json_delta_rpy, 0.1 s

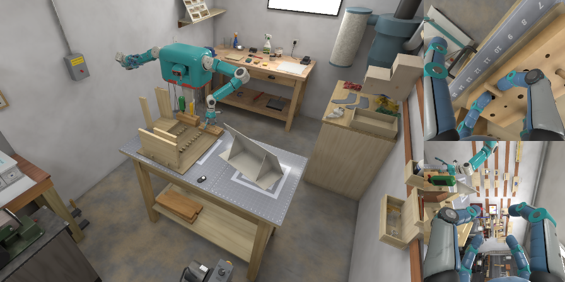R 351 -192 1409, 0 100 0, 71 0 71, 56, tips 0 -34 123, 35 0 123, 0 35 123, -35 0 123. L 297 422 1000, 6 0 -100, 4 100 0, 16, tips 0 15 110, 82 0 119, 0 -15 110, -85 0 117. Base. Camera 1657 1228 2123, -67 -39 -63, -50 86 0

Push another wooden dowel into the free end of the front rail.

{"left": {"position": {"x": -0.4, "y": 0.2, "z": 1.5}, "rotation": {"roll": 0.0, "pitch": -0.2, "yaw": 0.0}, "grip": 0.17, "thumb": {"thumb_x": 0.0, "thumb_y": 1.4, "thumb_z": 0.5}, "index": {"index_x": 2.0, "index_y": 0.0, "index_z": -1.7}, "middle": {"middle_x": 0.0, "middle_y": -1.3, "middle_z": 0.5}, "ring": {"ring_x": -2.3, "ring_y": 0.0, "ring_z": -2.2}}}
